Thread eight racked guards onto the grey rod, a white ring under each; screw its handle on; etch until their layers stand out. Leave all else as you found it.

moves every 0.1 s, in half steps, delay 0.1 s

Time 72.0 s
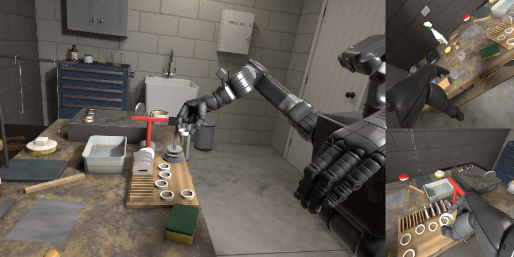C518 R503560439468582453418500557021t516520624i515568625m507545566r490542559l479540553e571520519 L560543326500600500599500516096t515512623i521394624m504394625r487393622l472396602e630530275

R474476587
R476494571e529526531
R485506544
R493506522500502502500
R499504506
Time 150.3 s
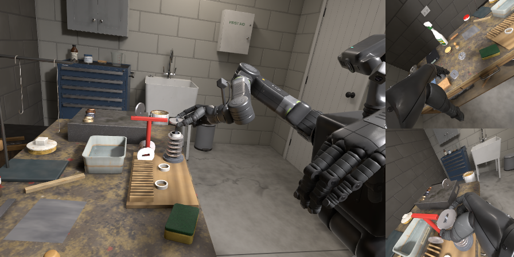C518 R498563457413548486484498599036t515512624i515581625m506545563r490542556l478541551e560524510 L560543326500600500599500516096t515512623i521394624m504394625r487393622l472396602e630529276

R504502499
R504502499
R502502500
R502502502
R502502502
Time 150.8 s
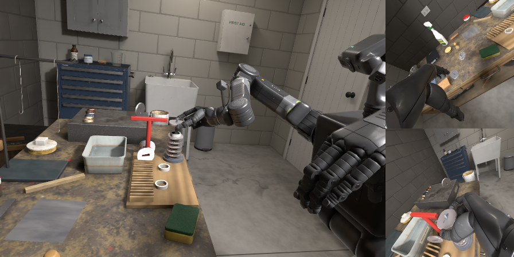C518 R498564457414548486484498599036t515512624i515581625m506545563r490542556l478541551e560524510 L560543326500600500599500516096t515512623i521394624m504394625r487393622l472396602e630529276

R502502502
hold
hold
hold
R502506502
R502516502
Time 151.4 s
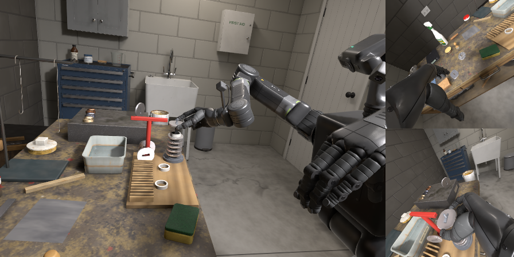C518 R498565457414548486484498599036t515512624i515581625m506545563r490542556l478541551e559525510 L560543326500600500599500516096t515512623i521394624m504394625r487393622l472396602e630529276

R502528502
R502532502
R502526502
R502514500
R502504500
